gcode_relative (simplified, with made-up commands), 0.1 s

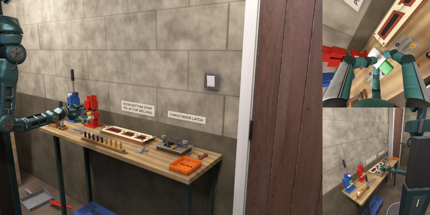R 294 353 124, 49 69 -53, -20 -50 -84, 26, tips 0 -6 143, 24 14 152, -26 15 152. Base. Camera 907 -1239 577, -8 97 -23, 100 8 -1

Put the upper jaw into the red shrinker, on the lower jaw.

G91 G1 X1.2 Y3.9 Z1.6 A0.6 B-0.7 C0.0 S10.9
